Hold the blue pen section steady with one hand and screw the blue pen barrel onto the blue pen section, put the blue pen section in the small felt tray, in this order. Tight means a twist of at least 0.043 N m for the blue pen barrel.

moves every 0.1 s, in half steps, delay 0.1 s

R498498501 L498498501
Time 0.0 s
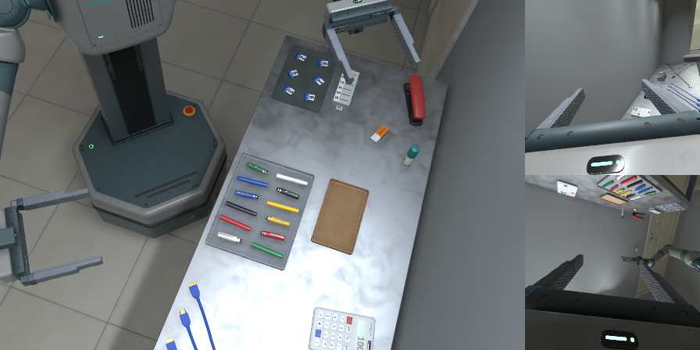C562 R434741349595507530470494595128e347789390 L572707419529507405404506471128e579730559

L495504499501498502500
L490516494502494503493
L479540484507488508500
L469566472513480513488
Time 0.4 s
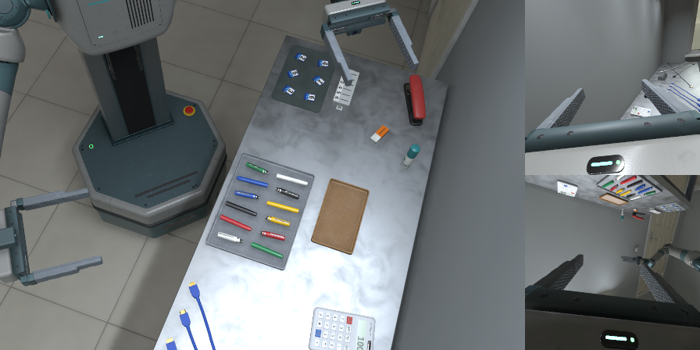C562 R434741349595507531470494595128e347789390 L571709418532509406405504469128e580734554

L456590461516472519500
L448604454519466521482
L440612454520462523500
L437616456521462525494
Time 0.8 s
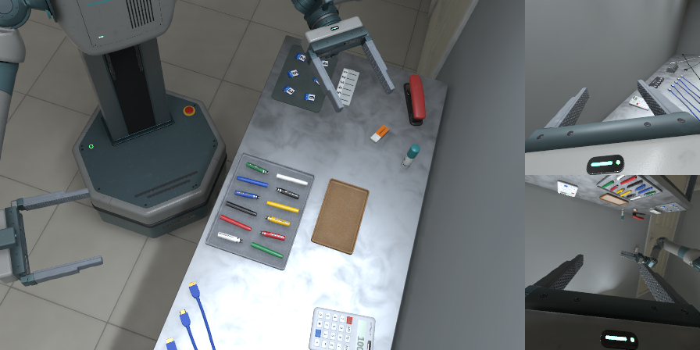C562 R435741349595507531470494595128e347789390 L564726411546523414412498453110e581751525

L432618463521462525500
L429618470521462525494e431576313
L431600481519466521500e449528351
L442578488515474517500e485454404
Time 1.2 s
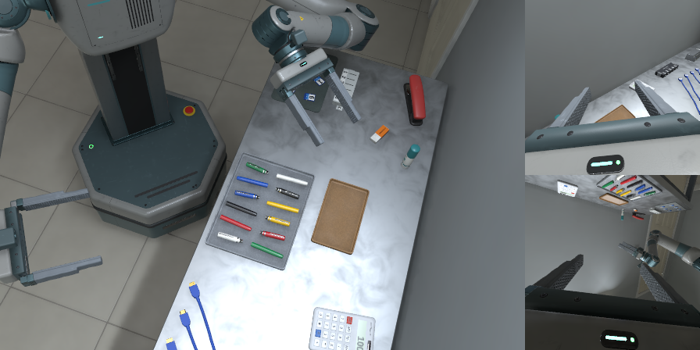C562 R434741349595507531470494595128e346789390 L552746404558539429425492435098e572763494

L457554498511480510500e517384446
L469544502508484509500e526356466
L473544505509486511500e514360464
L471548506510484513494e501368455
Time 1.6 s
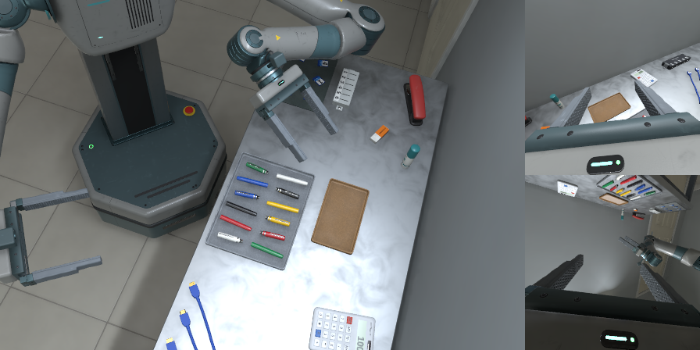C562 R434741349595507530470494595128e346789390 L546755404563546437433492426098e575742486

L457558507513482513500e485370435
Re505498497 L448568510515478517500e465378416
L435580515517474518494e448398401
L423592522519470521500e430426390
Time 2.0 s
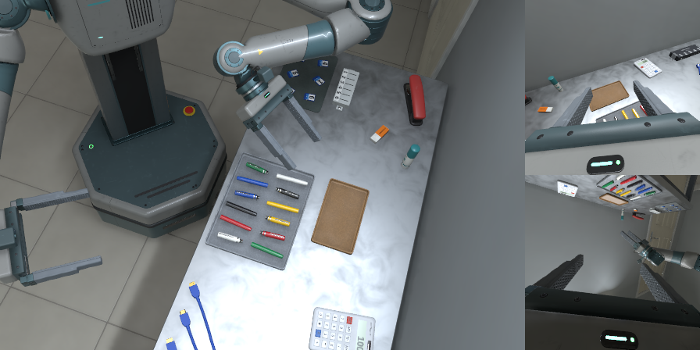C562 R434741349595507531470494595128e347789390 L537766404566555448443492418086e570722473

L411600530519466521495e416456382
L402604535519464524500e410476386
L400602536519466524496e406482395
L405596533518468522500e408476408
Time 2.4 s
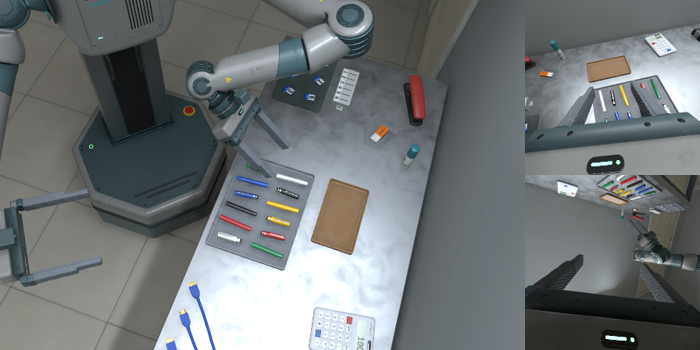C562 R434741349595507531470494595128e347789390 L522784409566568468461495408077e556716453

L418584530517472520500e420472427
R500498504 L439562522512478516500e437472449
L461540516509486511500e458476469
L480520509e476484484
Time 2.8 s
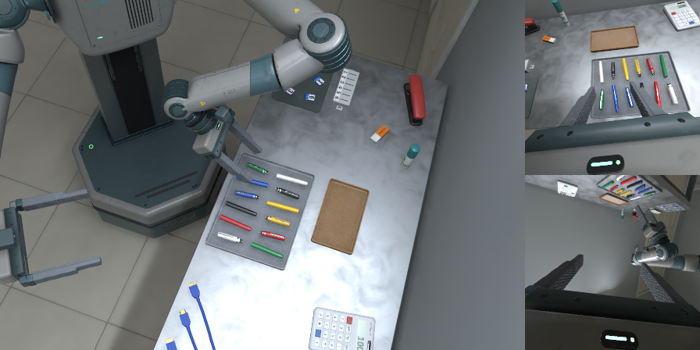C562 R434741349595507531470494595128e347790390 L510796413563575483474500403077e543712442

L492508507502498503497
L499502505501500502497
hold
hold
hold
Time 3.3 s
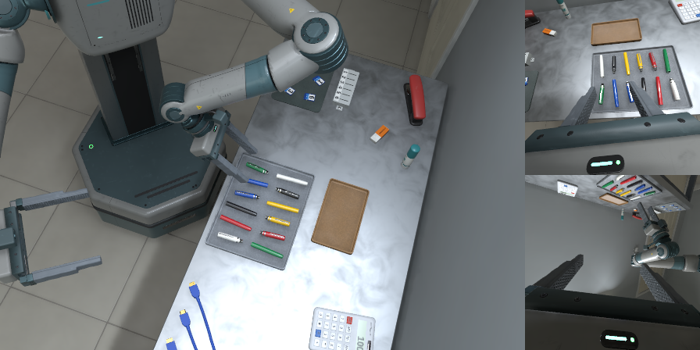C562 R434741349595507531470494595128e347789390 L509797413562576484475500403074e542710441

hold
hold
hold
L502496503
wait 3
L505506501498500501460e501496502
L512514497498500501460e496490500
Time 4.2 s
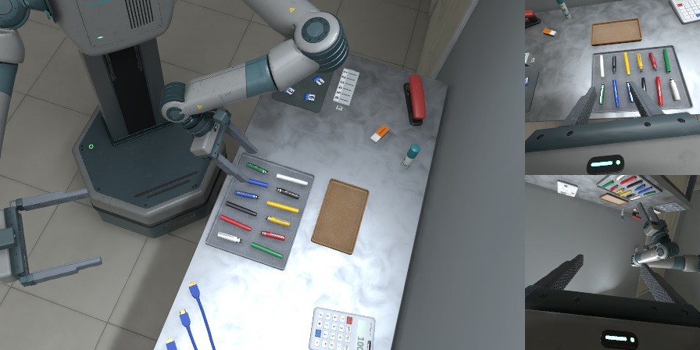C562 R434741349595507531470494595128e347789390 L510797413562576484475500403074e542710442

L526528494498500501460e503488505
L537540488500500500487e509502507
L543548486
L541550487
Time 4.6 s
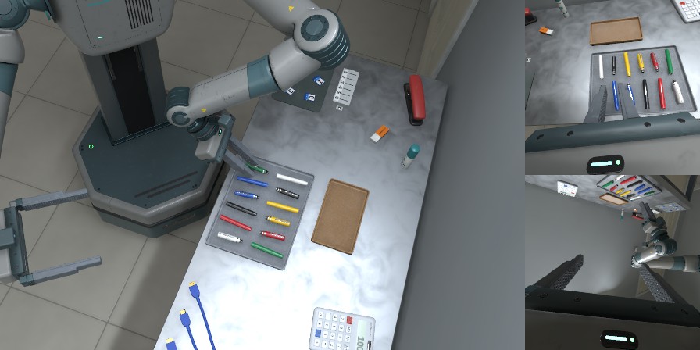C562 R434741349595507531470494595128e347789390 L514802412562576484475500403025e543710443

L535544489498500501500
L525538492
L517530497
L509524499
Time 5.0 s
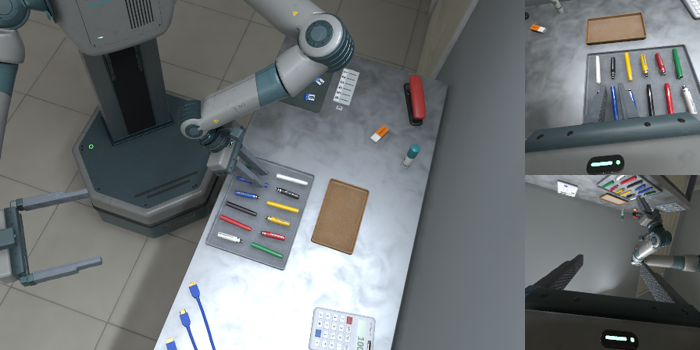C562 R434741349595507531470494595128e347789390 L519810410562577484475500403025e546714444

L505516501
hold
hold
hold
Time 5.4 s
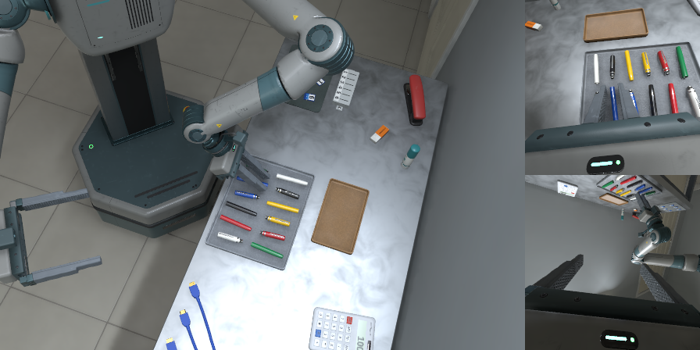C562 R434741349595507531470494595128e347789390 L520812409562577484475500403025e546716444

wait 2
L498500501
L500502500
L501504502
L501504502
L499504503
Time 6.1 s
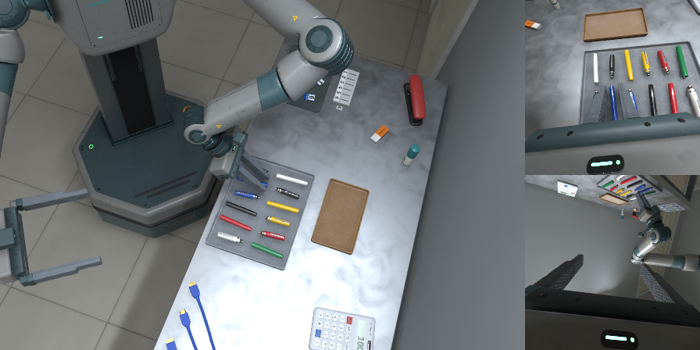C562 R434741349595507531470494595128e347789390 L520813409562577484475500403025e546716444

L499504503
L501504502
L501504502
L501506502
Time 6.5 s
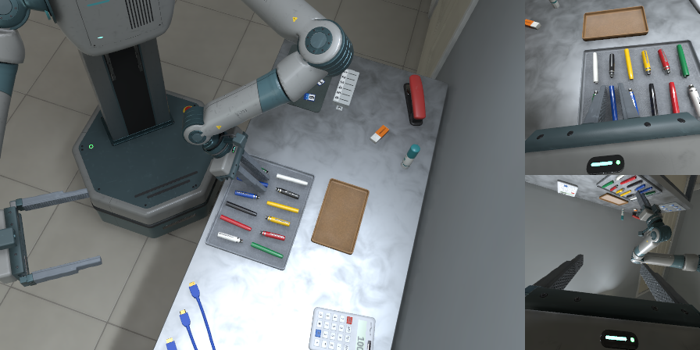C562 R434741349595507531470494595128e347789390 L520814409562577484475500403025e546717444

hold
L502506503
L502506503
L501498502
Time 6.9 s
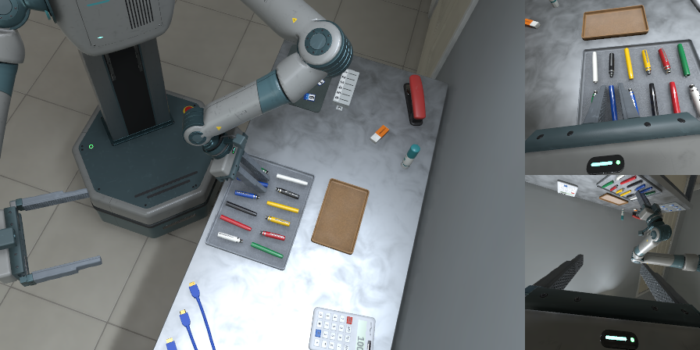C562 R434741349595507531470494595128e347789390 L520814409562576484475500403025e546718443

hold
hold
hold
hold
hold
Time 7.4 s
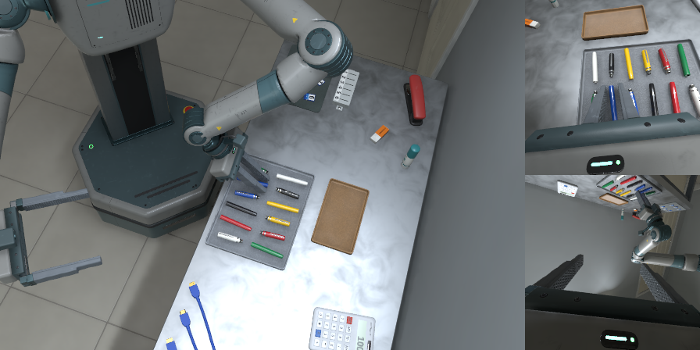C562 R434741349595507531470494595128e347789390 L520814409562577484475500403025e546718444

L500498504
hold
hold
L501498502500500500481
hold
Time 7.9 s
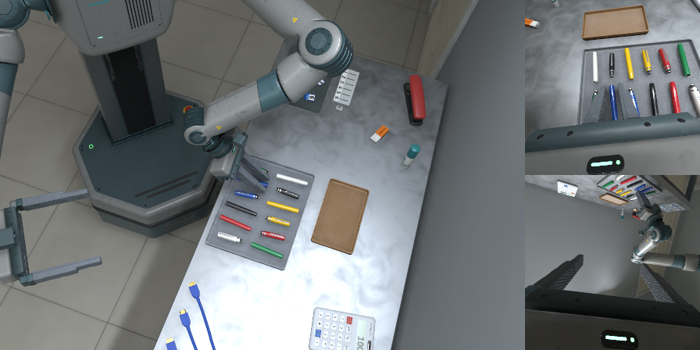C562 R434741349595507531470494595128e347789390 L520814409562577484475500403021e546718444

hold
hold
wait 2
R508500509503502501497 L499490503
R518502515508504502488 L499480503
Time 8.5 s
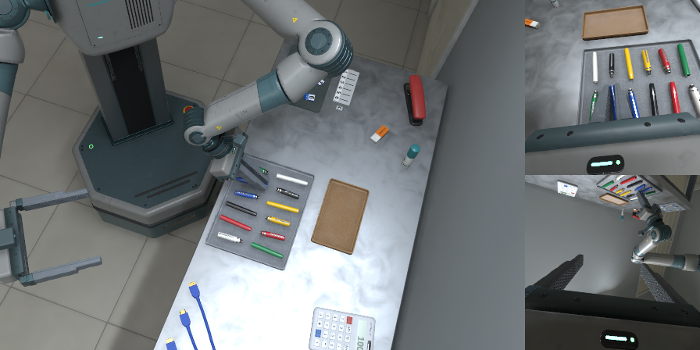C562 R434741349595507530470494595128e347790390 L520814409562577484475500403011e546717444

R536508530517508506500 L501458502497500502500
R554512540527512510488 L503438501495498503500
R568518553533516513500 L502418492489492509500
R577518559539518514489 L501406483484488512500
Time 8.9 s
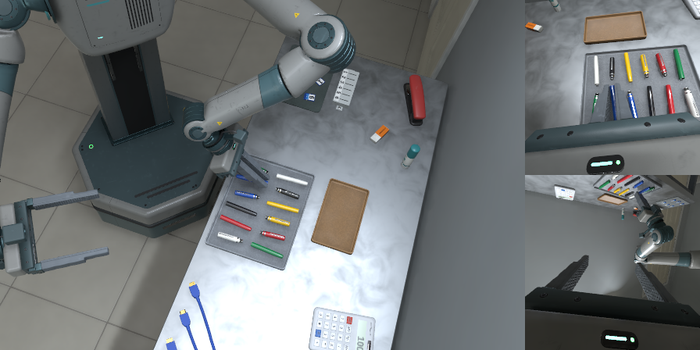C562 R441743353596508527475482595104e347793394 L520807409561577482475498403011e548711446

R581522562540518513500e514534527 L502404471479484515500
R581522562541518515488e520530523 L504410463474482515500
R583524562541518515500 L505418458471480517500
R583522562541520515489 L505422458472480519500
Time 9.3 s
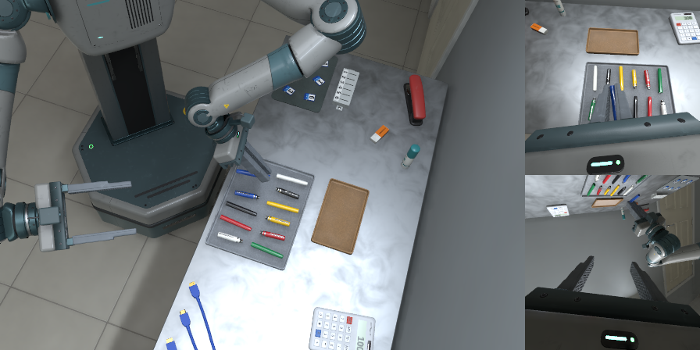C562 R454747363598511518488458590081e349798398 L520792404556580478485484402011e553702453

R582522563543520514500 L503422459470480520500
R580522564543520514489 L502422457472480519500e518468531
R580522564543518514500 L502422457471480517500e515470529
R582524563541518515486 L501424458471480517500e513474525
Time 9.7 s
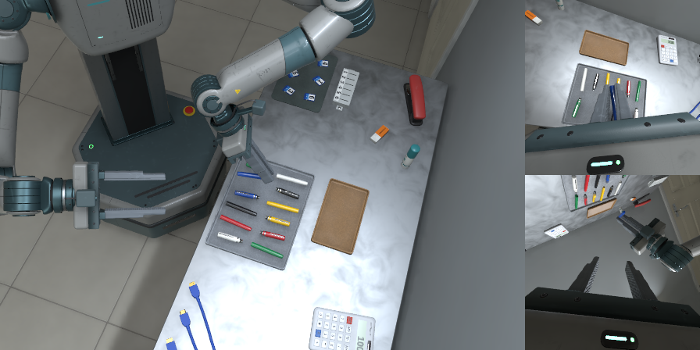C562 R468751373598516510503437577059e354802400 L521779396550581471500466406011e556697458

R583526562541520515500e583524514 L499432463474482515500e510480522
R588526562540520513490 L495440468478486513500e506484515
R593526555535516512500 L490458478484490509500e497488502
R594526542527512510497 L484472489
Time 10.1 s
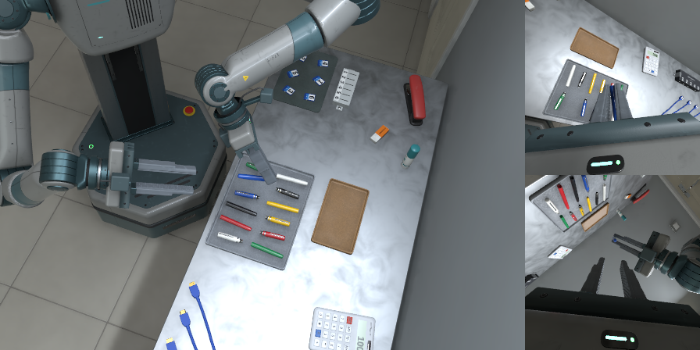C562 R483756384597523504516421559035e369806403 L521768390546581464513454412011e557693461

R578520526 L486486496
R557514513 L490494499
R531506505
L497498502
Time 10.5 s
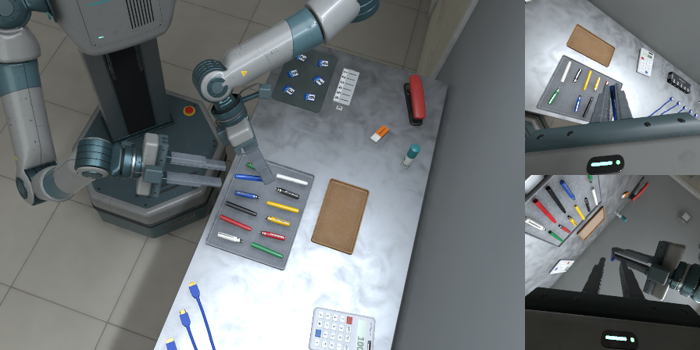C562 R495760388597526503521416551032e380807405 L519766388546581463515452414011e556692460

hold
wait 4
R497498502 L497498502
hold
hold
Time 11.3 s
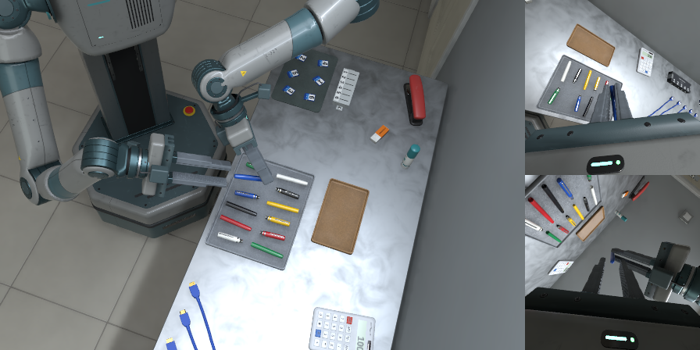C562 R496760388597526502521417551032e380807405 L519766389546581463515452414011e556692460

L498498501
hold
R499498503
hold
R502498503
R508500502
R523504503502500499496
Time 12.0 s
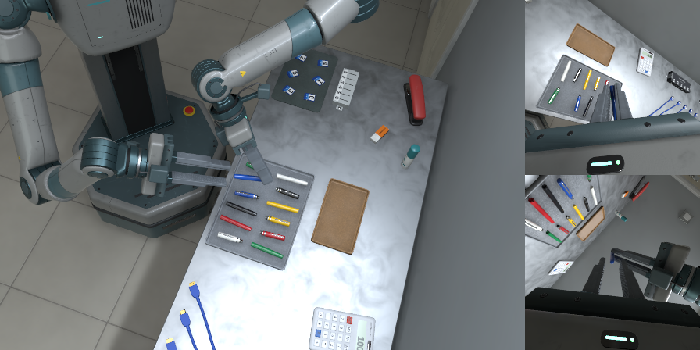C562 R496760388597526502521417551032e380807405 L519766388546581463515452414011e556692460

R538510501
R548512502502502499500
R550514503
R546512503
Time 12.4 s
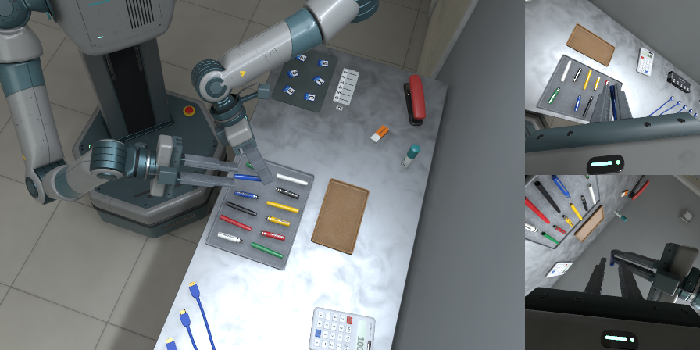C562 R503762388597526502521416550028e386808406 L519766388546581463515452414011e556692460

R537508504
R523504503
hold
R503500501
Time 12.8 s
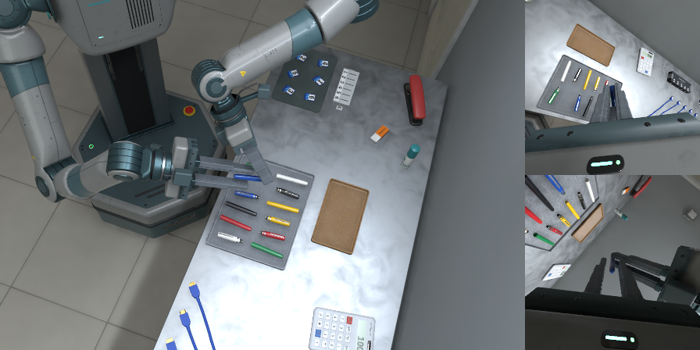C562 R509763388597525502521416550028e389808408 L519766388546581463515452414011e556692460

hold
R498498501500500500480
hold
hold
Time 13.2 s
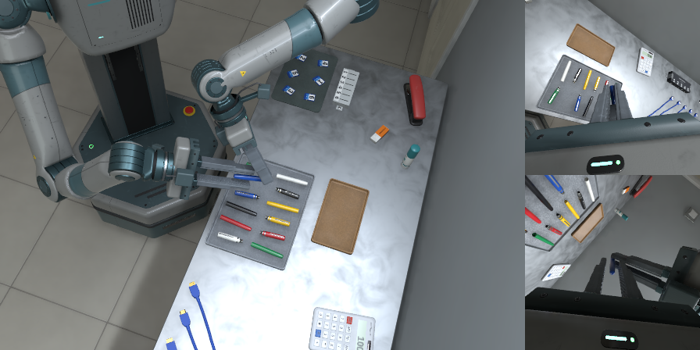C562 R509763388597525502521416550012e390808408 L519766388546581463515452414011e556692460

hold
R498498501
hold
R498498501500500500490
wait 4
L498498501500500500517
hold
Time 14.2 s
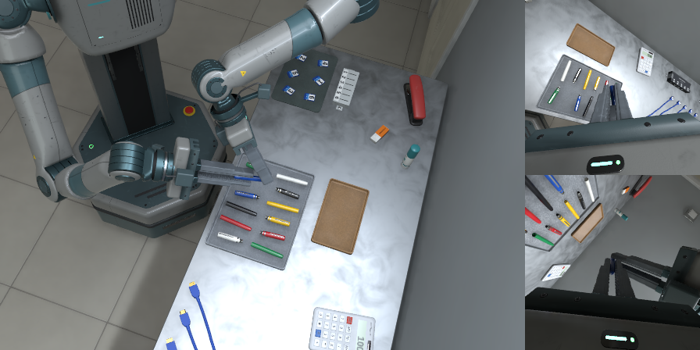C562 R509763388597525502521416550012e389808408 L519766388546581463515452414014e556692460

hold
hold
R492496502 L503496505
R483494503 L512492509
R468488500499498503500 L533482517500500500504
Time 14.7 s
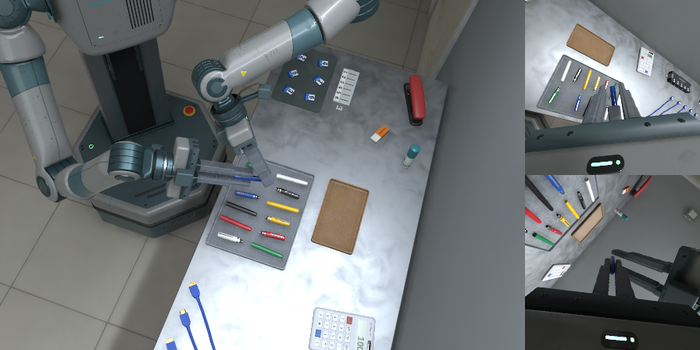C562 R508763388597526502521416550011e389808407 L520765389546581463515452413028e557692461

R452482498501492506500 L556470527502500499500
R456480493502484511500 L580458537
R479484489504474519500 L596450545502502496500
R504488486506468522500 L588462548507504491508
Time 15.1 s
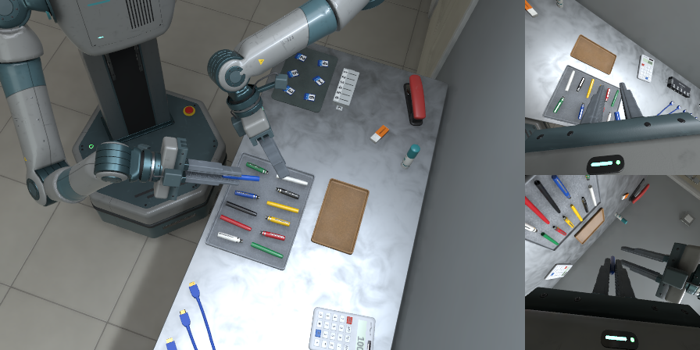C562 R502761387595531509522417551011e385803401 L531759394546581463514453413032e564691472

R519488484506464526500 L557494550513506483500e518488538
R520490483506464526500 L508532542521508476505e487498478
R519488482506464526500 L460562526525510471500e452504419
R518488480505464525500 L426580516527510470505
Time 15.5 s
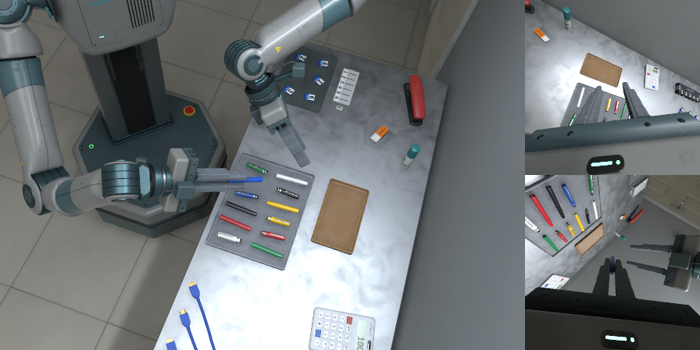C562 R506759384585544530524418552011e392788389 L536762401553579469505460408045e564690473

R519488482504464526500 L411590511527512470500
R519488484504466526500 L407592511527512470505e390524361
R515488486504468523500 L407592511527512470500e370520363
R512490488504474519500 L408590510526512469505e360526369
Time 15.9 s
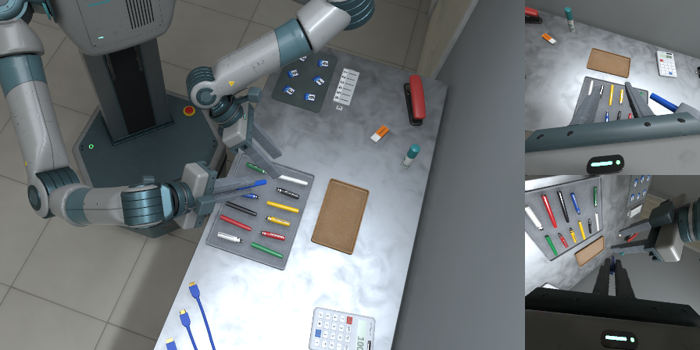C562 R509758381569554548524420555011e402771382 L521778402565573477493476403055e547693450

R507492491503482512500 L407590511527512470500e344528378
R502494496501490509500 L411586511525512471504e349542394
L417578509522510475500e362558412
L432564507518508480500e392562436
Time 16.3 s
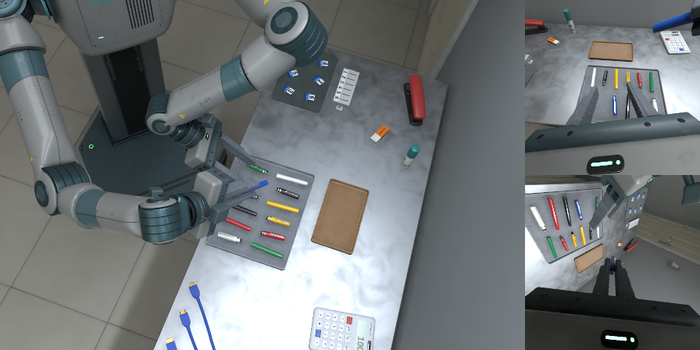C562 R510757379561557554525421556011e408764380 L507793404575563482483492402064e521700431

L450548506512506486500
L471530506508504490500
hold
L495504503
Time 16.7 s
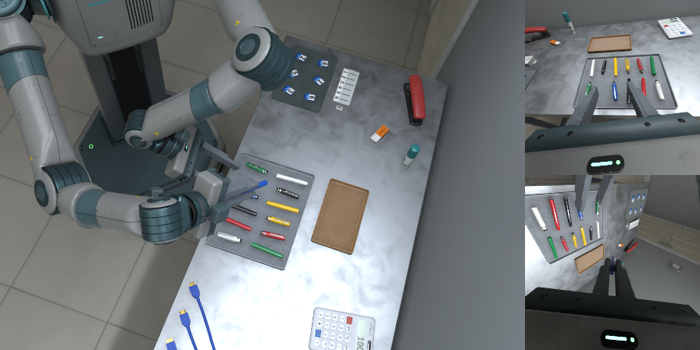C562 R510757379561558554525421556011e408764380 L500800404579559484480500402064e511707425

hold
hold
R501498502472474477500 L506504499501500502461
R501498502446450453500 L512508497
R501498502427432436500 L513508499
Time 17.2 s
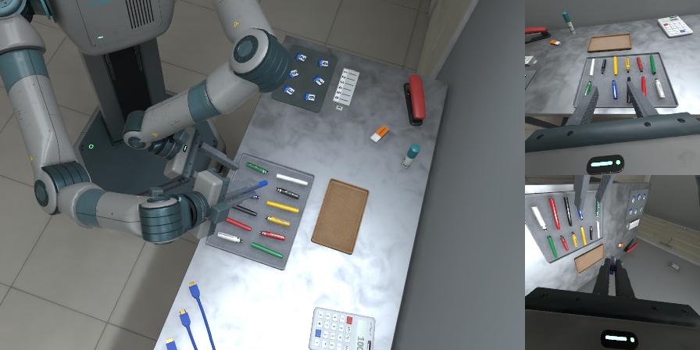C562 R510757379561558554516424563011e408763380 L500800404579559484480500402047e512707426

R499498503422426430500e505500501 L512506500
R499498503419424429500 L523516496
R499498503419424429500 L538530489
R499498503419424429500 L546538487498502501500
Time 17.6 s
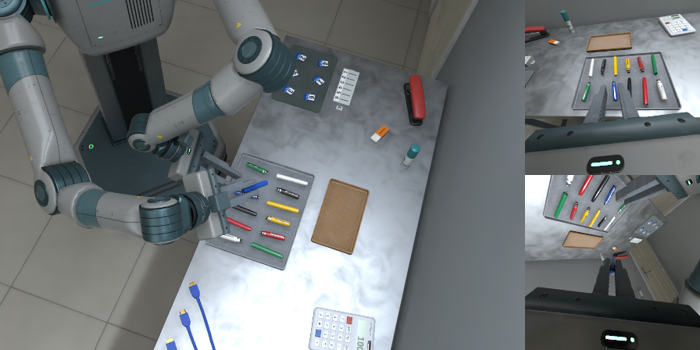C562 R510757379561558554459465584011e408764380 L503803403579559484480500402025e514708426

R501498502419424429500 L544540488
R499498503419424429500e505500501 L531536493
R499498503419422429500 L521534497
R499498503419422429500 L512530500
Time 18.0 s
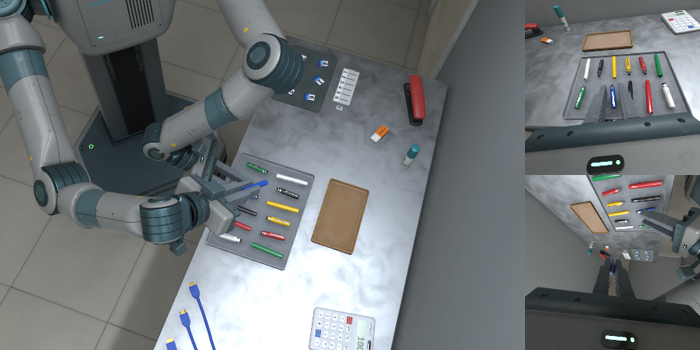C562 R510757379561558554424526559011e408764380 L510809401579559484480500402025e518713427

R499498503418422428500 L507526500
R499498503418424428500 L503516501
R499498503420424427500 L501508502500500500475
R499498503419424429500e505502504
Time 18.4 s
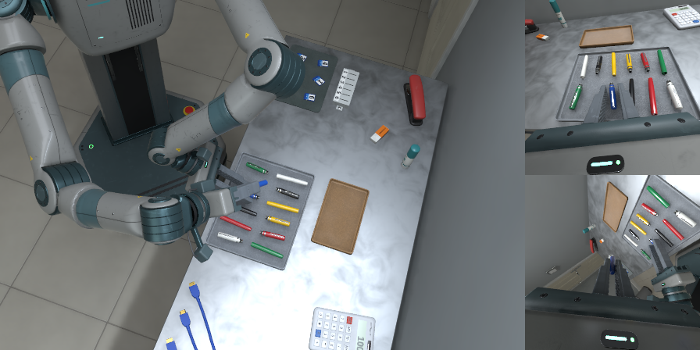C562 R510757379561558554432573499011e407763380 L512814401579560484480500402025e518716427

R499500503424428434500
R499500503444448452500
R499498503
hold
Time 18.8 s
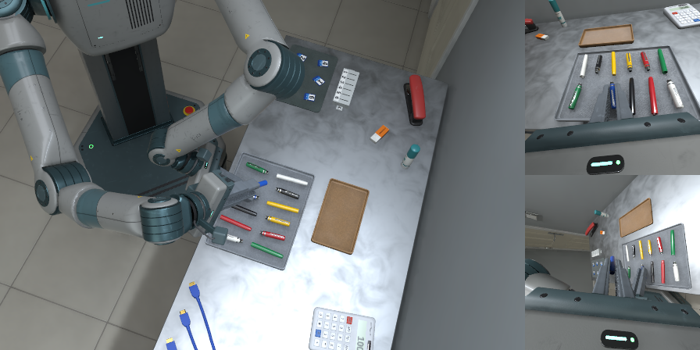C562 R510757379561558554470580449011e408764380 L512814401579560484480500402012e518716427

hold
hold
hold
L500486500499504498500
L500470500496508498500
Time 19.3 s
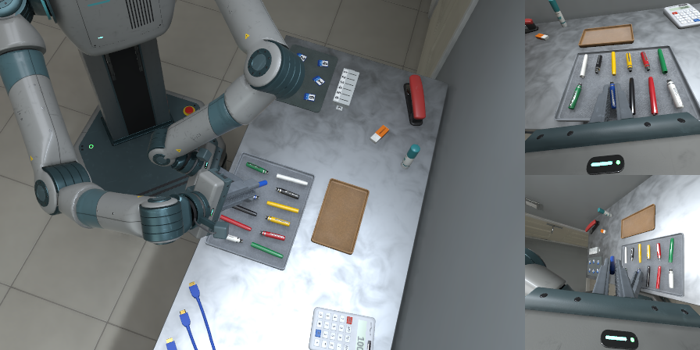C562 R510757379561558554472580446011e408764380 L512814401579560484480500402012e518715427

L501444497495516496500
L502424496492524495500
L507422491490532492500
L511432491487538489500
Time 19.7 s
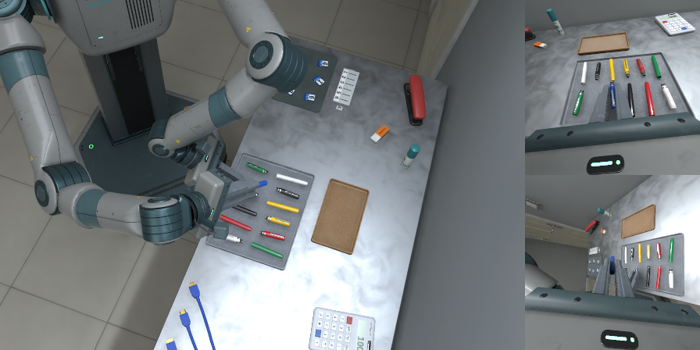C562 R510757379561558554472580446011e408764380 L512805400578557473469497405012e520706429

L514452489487542489500e506452515
L517464490487542489500
L517472490487544489500
L518474492487544489500
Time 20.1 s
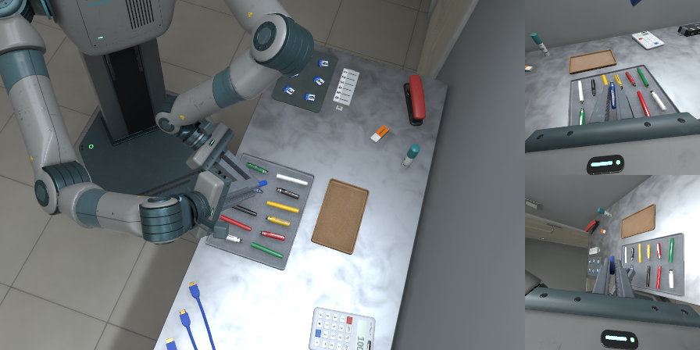C562 R510757379561558554472580446011e408764380 L514797398572550451447493415012e521699431

L516476491487544489500
L516476491487544489500e556506527
L514476492487544489500e597534547
L515476494487544489500e631554569
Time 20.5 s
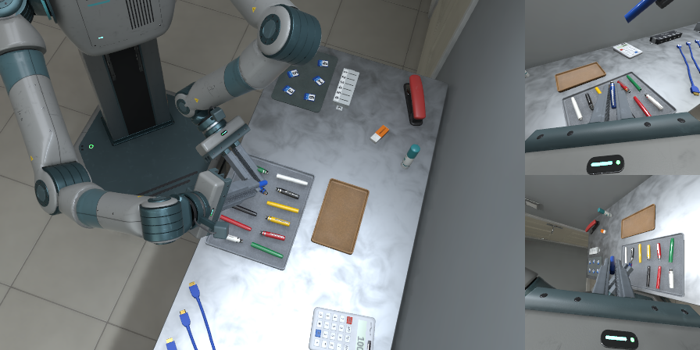C562 R510757379561558554472580446011e408764380 L517793396559541431427491433012e530698436

L516476495484544489500e644562587
L516474495484544489500e643562604
L514474496484546489500e639556622
L511474496484546489500e629550633
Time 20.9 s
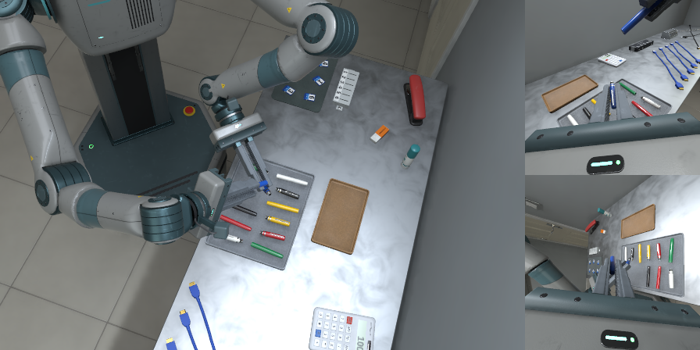C562 R511757379561558554472580446011e408764380 L520789395542532415412492454012e553708452

L510474497484546489500e622540644
L510474497484546489500e605534647
L511474498484546489500e592520648
L511474498486548488500e576514648
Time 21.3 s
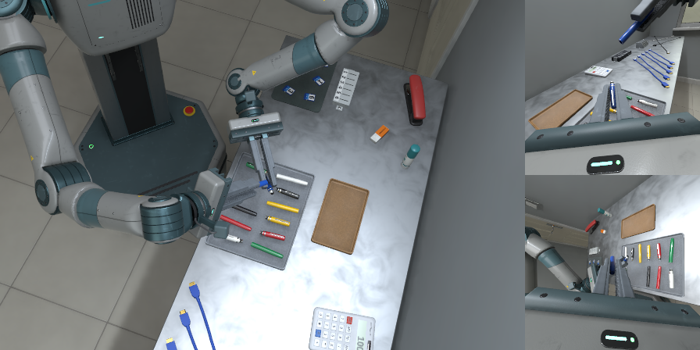C562 R511757380561558554472580446011e408764380 L522785394520522405402494479012e571714475

L509476499487548489500e564518648
L509476499487546489500e555530649
L508476502487546489500e543540644
L511476503486546488500e535546637
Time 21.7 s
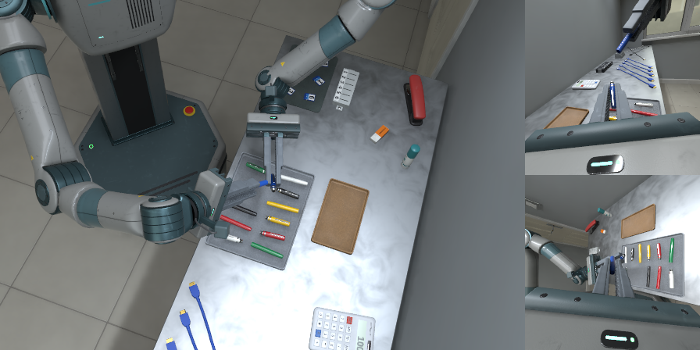C562 R511757380561558554472580446011e408764380 L523781393495513401400500505012e581718499

Re504498500 L511476503486546488500e524552623
Re501496502 L511476503487546489500e514554603
L512480505488542488500e506548578
L515484505489538490500e503524545
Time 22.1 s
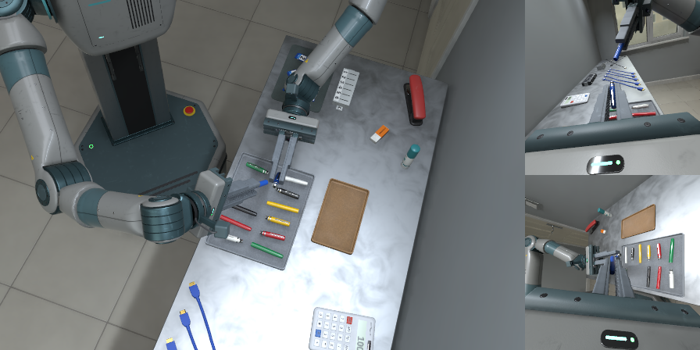C562 R511757380561558554472580446011e408764380 L524777394469506405405508531012e584727518

L514484504489536490500
L509482504488538488500
L501476502488540488500e499468466
L490470494489538490500e497472460
